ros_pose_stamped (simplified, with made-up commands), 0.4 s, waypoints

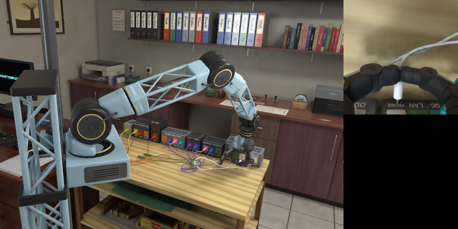R 837 205 838, -5 9 -99, -74 67 10, 0, tips 0 -12 158, 30 94 177, 0 8 161, -30 95 176. Base. Camera -5 -986 1565, 33 89 -31, 94 -34 4
pose: {position: {x: 0.8366, y: 0.2046, z: 0.8382}, orientation: {x: 0.404, y: -0.913, z: -0.052, w: 0.005}}
gripper: {position: 0.0000}
thumb: {thumb_x: 0.0000, thumb_y: -0.0119, thumb_z: 0.1584}
index: {index_x: 0.0303, index_y: 0.0943, index_z: 0.1767}
middle: {middle_x: 0.0000, middle_y: 0.0080, middle_z: 0.1608}
ring: {ring_x: -0.0303, ring_y: 0.0949, ring_z: 0.1758}
base: {forward: 0.0000, left: 0.0000, turn_left: 0.000}

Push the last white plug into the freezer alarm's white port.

pose: {position: {x: 0.8416, y: 0.2107, z: 0.8396}, orientation: {x: 0.401, y: -0.914, z: -0.048, w: 0.020}}
thumb: {thumb_x: 0.0000, thumb_y: -0.0088, thumb_z: 0.1563}
index: {index_x: 0.0303, index_y: 0.1047, index_z: 0.1713}
middle: {middle_x: 0.0000, middle_y: 0.0025, middle_z: 0.1577}
ring: {ring_x: -0.0303, ring_y: 0.1047, ring_z: 0.1711}
base: {forward: 0.0001, left: 0.0000, turn_left: 0.000}
